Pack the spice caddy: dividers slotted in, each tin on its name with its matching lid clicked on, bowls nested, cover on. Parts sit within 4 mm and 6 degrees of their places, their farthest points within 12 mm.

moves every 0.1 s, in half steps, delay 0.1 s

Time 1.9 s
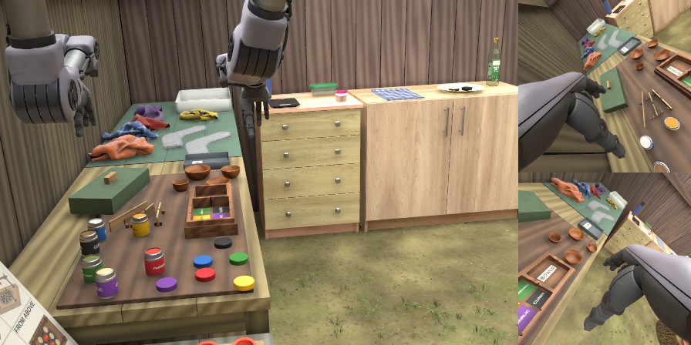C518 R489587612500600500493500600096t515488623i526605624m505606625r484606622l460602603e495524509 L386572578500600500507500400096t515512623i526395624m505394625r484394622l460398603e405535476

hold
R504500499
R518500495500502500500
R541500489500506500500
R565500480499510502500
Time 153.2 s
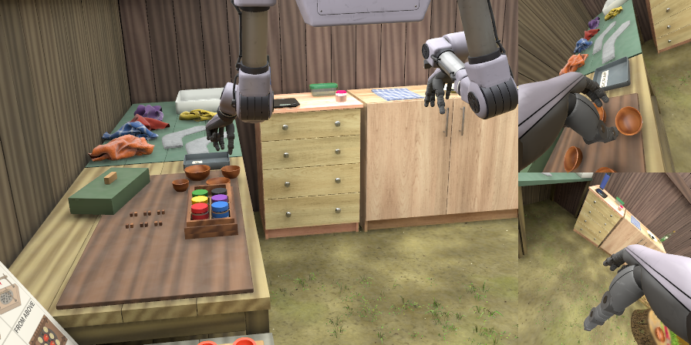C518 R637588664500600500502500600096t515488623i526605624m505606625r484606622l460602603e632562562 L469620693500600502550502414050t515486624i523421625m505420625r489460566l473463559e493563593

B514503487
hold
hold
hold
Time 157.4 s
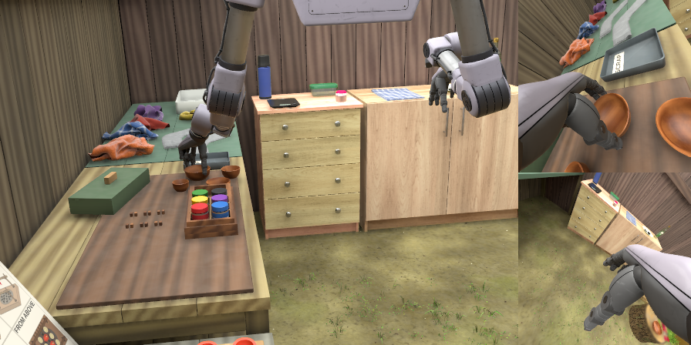C518 R640589666500600500505500600096t515488623i526605624m505606625r484606622l460602603e632562564 L441637689499600500556501417084t515502624i525404625m505404626r489460566l473463559e475561594

Lt502473501i499511502m500507500r500500498l500499498
Lt502453496i498521501m500514499r500500497l500500497
Lt502453494i498524500m500520498
Li498526500m500522498r500500497l500500498
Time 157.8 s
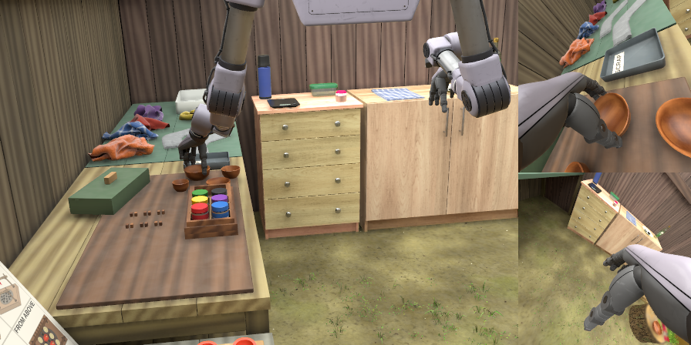C518 R640589666500600500505500600096t515488623i526605624m505606625r484606622l460602603e632562564 L441637689499600500556501417080t514499625i525403626m505403625r489459564l473462557e475561594

Lt504456494i498526500r500500497l500500498
L500492500i498525500l500500498
L500476500r500500497l500499498
L501448498
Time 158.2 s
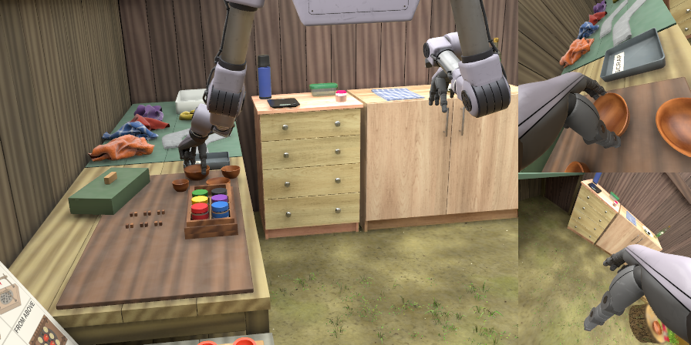C518 R640589666500600500505500600096t515488623i526605624m505606625r484606622l460602603e632562564 L441636689499600500556501417080t513499625i525404626m505404625r489459560l473462554e474561593

L499420496t505456494r500499497l500499498
L504412478498498499500
L514424448498494499500
L522450419498492499500t505456494r500499499l500499499
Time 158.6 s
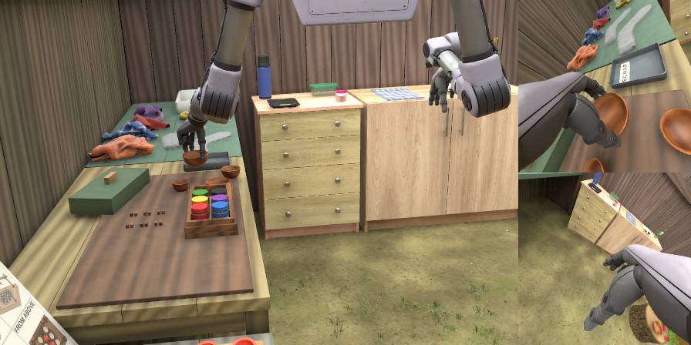C518 R640589666500600500505500600096t515488623i526605624m505606625r484606622l460602603e632562564 L441621687499600500557501418080t514499625i525404625m505404625r488459557l473461552e471561587

L526476401501490498500
L527494397501488498500
L528500395498488499500
L528502394498488499500
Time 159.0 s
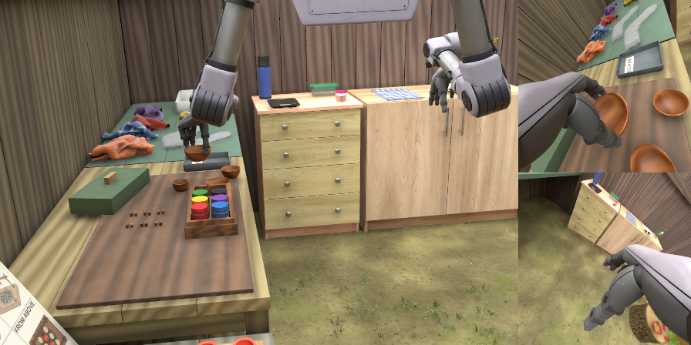C518 R640589666500600500505500600096t515488623i526605624m505606625r484606622l460602603e632562564 L447614665500600501564501423080t514499625i525404625m505404626r488458556l472460551e469559561

L528502395498488499500
L528502394498486499500
L530500394501486498500
L528508400501488498500
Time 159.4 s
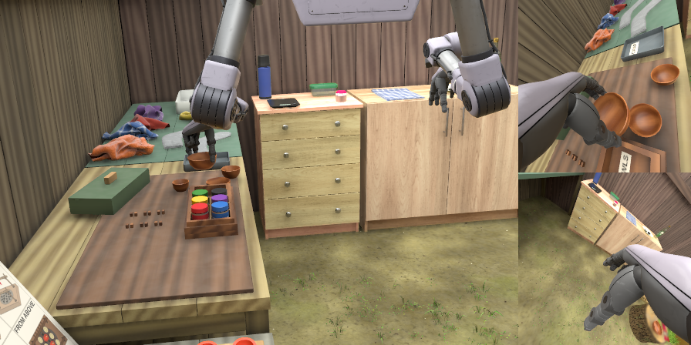C518 R640589666500600500505500600096t515488623i526605624m505606625r484606622l460602603e632562564 L453614642500600500571500430080t514499625i525404625m505404626r488458556l472460551e473554540

L524520407498490499500
L517530430498492499500
L510534466
L502528492
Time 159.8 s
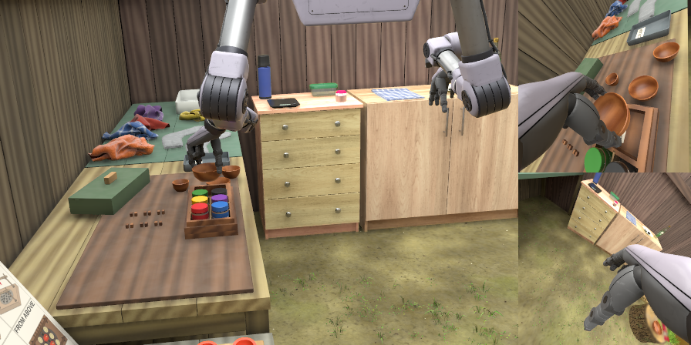C518 R640589666500600500505500600096t515488623i526605624m505606625r484606622l460602603e632562564 L457619624500600500576500434080t514499625i525404625m505404626r488458556l472460551e479549529

L500516500
hold
hold
hold
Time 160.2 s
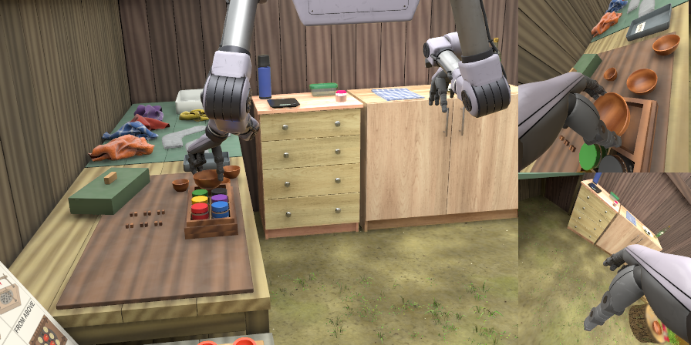C518 R640589666500600500505500600096t515488623i526605624m505606625r484606622l460602603e632562564 L457622624500600499576499434080t514499625i525404625m505404626r488458556l472460551e479550529

L502508501499500504500
L504518501498500506500
L506528502
L502534501499500502500
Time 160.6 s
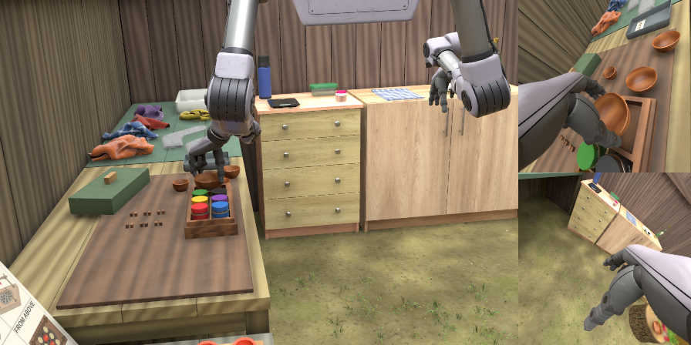C518 R640589666500600500505500600096t515488623i526605624m505606625r484606622l460602603e632562564 L458625624498600499575501434080t514499625i525404625m505404626r488458556l472460551e482551531

L500534500
L500526500
L500516500
L500508500t504466498i498519501m500516499
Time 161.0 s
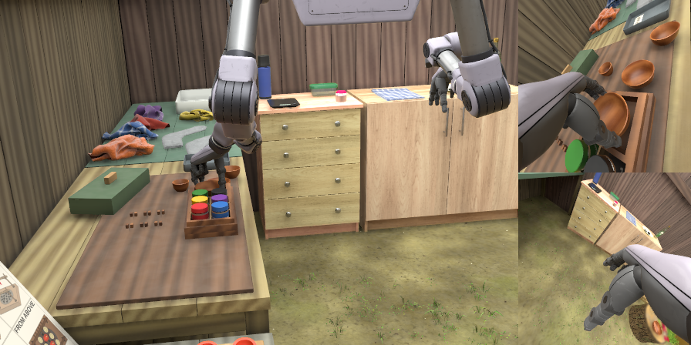C518 R640589666500600500505500600096t515488623i526605624m505606625r484606622l460602603e632562564 L458631624497600498576501434080t514499625i525404625m505404626r488458556l472460551e483553533

L500504500t501489501i499506501m500506500
Lt499500500i500499500m500499500
Lt499500500
Lt500499500i500499500m500499500
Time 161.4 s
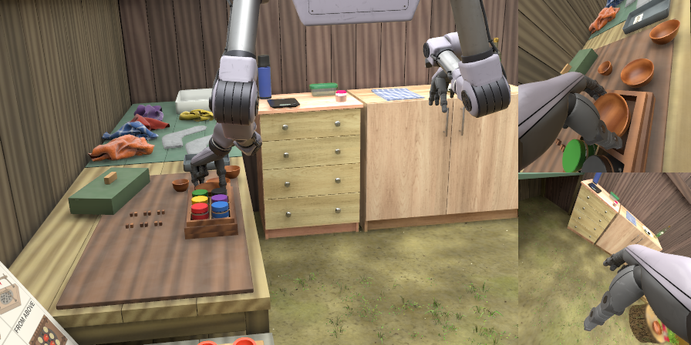C518 R640589666500600500505500600096t515488623i526605624m505606625r484606622l460602603e632562564 L458632624497600499576501434084t514502625i525402625m505402625r488458556l472460551e483553533

Lt500500501m500499500
Lt500502500i500498500m500497500
Lt500506499i500498501m500494500r500501503l500501502
Lt501506499i500496500m500495500r500501505l500501504
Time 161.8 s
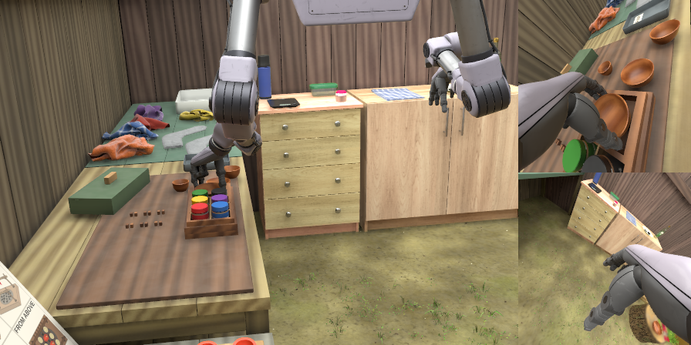C518 R640589666500600500505500600096t515488623i526605624m505606625r484606622l460602603e632562564 L458632624497600498576501434090t514504625i525400626m505399626r488458557l472461552e483553533

Lt501505499m500498500r500502506l501502505
Lr500501505l500501505
Lt500501500r500501504l500501504
Lr500500503
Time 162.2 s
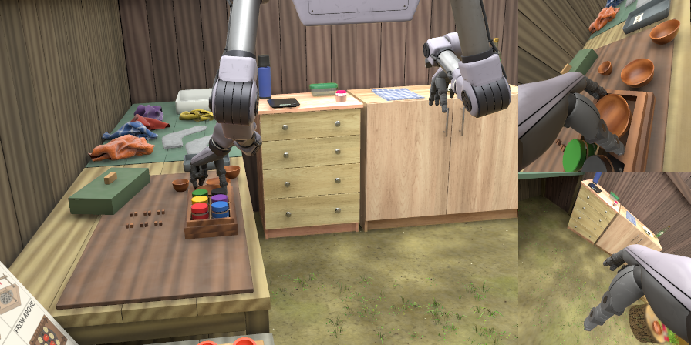C518 R640589666500600500505500600096t515488623i526605624m505606625r484606622l460602603e632562564 L458632624497600498576501434096t515509624i525399626m505397626r489460564l473462558e483553533

hold
hold
L500484500
L501466504t500497501m500501500
L501454530i500502500m500504500
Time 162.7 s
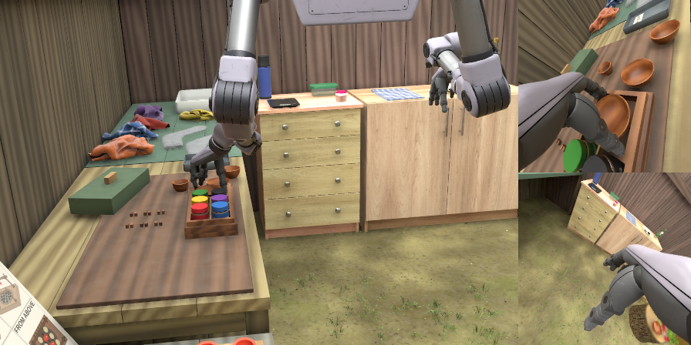C518 R640589666500600500505500600096t515488623i526605624m505606625r484606622l460602603e632562564 L458629624497600498576501434096t515509624i525399626m505397626r489460566l473463559e483552532

L505452558t500491502i500501500
L509466586501500498500t500499500i500497499m500501500
L510490599501500496500i500498499m500501500
L509508601t500494501m500505500r500500499
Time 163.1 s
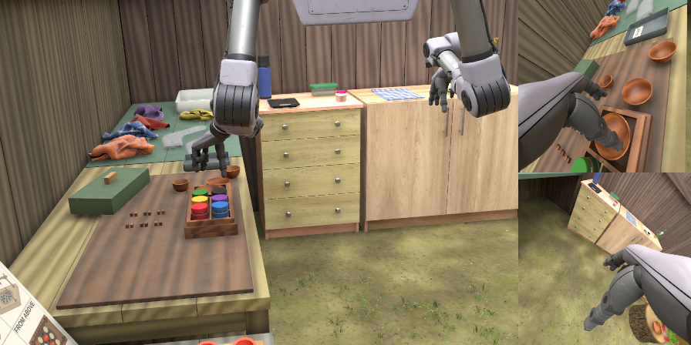C518 R640589666500600500505500600096t515488623i526605624m505606625r484606622l460602603e632562564 L459622637498600499576500434088t515504625i525402627m505400626r489460566l473463559e485559544

L509518595502500499500t500501500i500495499m500501500r500500501
L507528561i500496498m500499500
L503532526t500496500m500502500r500500499
L499522502t500484502i500503501m500508500r500500497l500500498
